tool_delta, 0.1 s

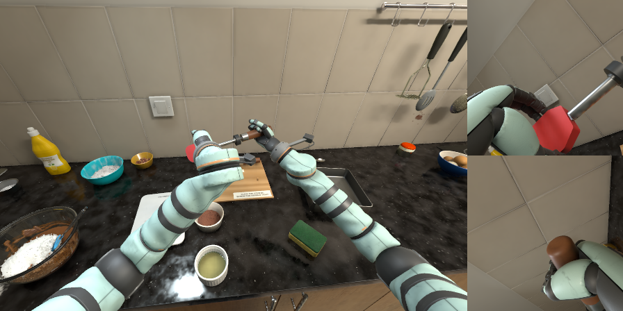R 58 232 508, -53 -81 25, -45 52 72, 0, tips 9 52 91, 18 33 60, 4 31 58. L -80 293 428, -14 79 60, 44 59 -67, 46, tips 8 -11 104, 18 -69 105, 3 -70 105. Base. Head -6 33. Camera 565, 0 59 81, 100 0 0

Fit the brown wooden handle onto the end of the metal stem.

R498499500t503523480i499499495m500501498 L500500500500500500485t504470493i499517498m500513497 B500500500 E500500
